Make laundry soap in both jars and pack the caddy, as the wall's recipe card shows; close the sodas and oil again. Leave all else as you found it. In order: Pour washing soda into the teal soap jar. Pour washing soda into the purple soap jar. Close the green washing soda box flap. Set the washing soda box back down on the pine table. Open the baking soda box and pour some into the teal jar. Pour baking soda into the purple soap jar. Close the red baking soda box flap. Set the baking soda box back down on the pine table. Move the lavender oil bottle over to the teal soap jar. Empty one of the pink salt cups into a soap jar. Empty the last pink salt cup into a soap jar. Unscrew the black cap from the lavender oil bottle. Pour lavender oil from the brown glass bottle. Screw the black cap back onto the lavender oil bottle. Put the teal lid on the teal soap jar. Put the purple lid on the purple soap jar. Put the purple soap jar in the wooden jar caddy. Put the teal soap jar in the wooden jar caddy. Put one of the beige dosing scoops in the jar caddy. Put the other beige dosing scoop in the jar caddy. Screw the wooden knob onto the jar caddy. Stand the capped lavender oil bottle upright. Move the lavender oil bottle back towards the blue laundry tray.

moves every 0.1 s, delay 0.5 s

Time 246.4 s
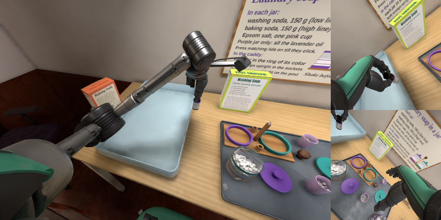C544 R620551279500600500505500600096t516488623i521606624m504606625r487607622l472604602e618561195 L530569342500600500468500405014t515469624i524439625m506440625r490457556l478458551e450567308 E518537

B494499500
B493499500
B492499501
B491498501
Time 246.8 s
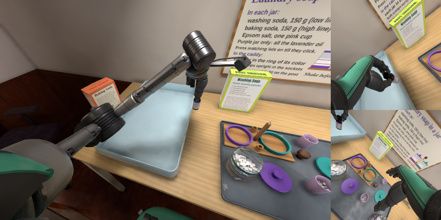C544 R620551279500600500505500600096t516488623i521606624m504606625r487607622l472604602e618561194 L530569342500600500468500405014t516469624i524439626m506440625r490457556l478458551e450567308 E518537

B490498500
B490498500
B490498501
B490498501
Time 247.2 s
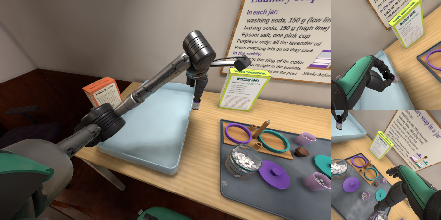C544 R620551279500600500505500600096t516488623i521606624m504606625r487607622l472604602e618561194 L530568343500600500468500405014t516469624i524439626m506440625r490457556l478458551e450567308 E518537

B490499500
L500500500 B491499500
B492499500
B493498500
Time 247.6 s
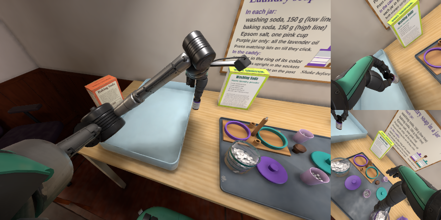C544 R620551279500600500505500600096t516488623i521606624m504606625r487607622l472604602e618561194 L530568343500600500468500405014t516469624i524439626m506440625r490457556l478458551e450567308 E518537

B494499500
B495499501
hold
B499500500
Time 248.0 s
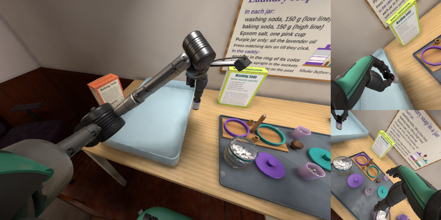C544 R620551279500600500505500600096t516488623i521606624m504606625r487607622l472604602e618561194 L530569343500600500468500405014t516469624i524439626m506440625r490457556l478458551e450567308 E518537

Lt500488496i499508497 B499500500
B498499500
B497499500
B495499500
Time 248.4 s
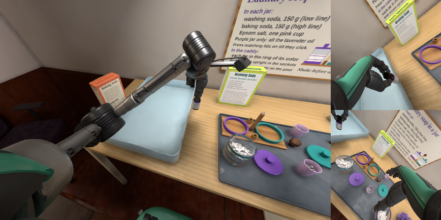C544 R620551279500600500505500600096t516488623i521606624m504606625r487607622l472604602e618561195 L530569343500600500468500405014t516469624i524439626m506440625r490457556l478458551e450567308 E518537

B494499500
B493499500
B492499500
B491499501
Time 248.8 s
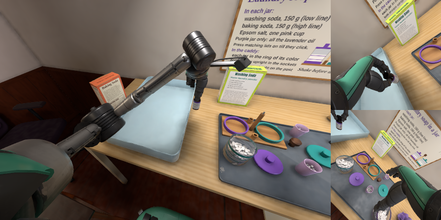C544 R620551279500600500505500600096t516488623i521606624m504606625r487607622l472604602e618561194 L530569342500600500468500405014t515469624i524440625m506440625r490457556l478458551e450567308 E518537

B490498501
B490498500
B490498500
Lt502487497 B490498501
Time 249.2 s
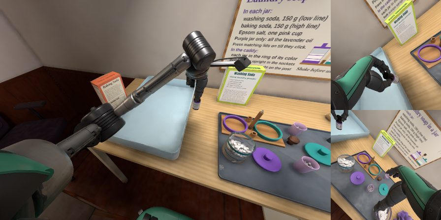C544 R620551279500600500505500600096t516488623i521606624m504606625r487607622l472604602e618561194 L530569343500600500468500405014t515469624i524440625m506440625r490457556l478458551e450567308 E518537

B491498501
B492499500
B492499500
B493499500
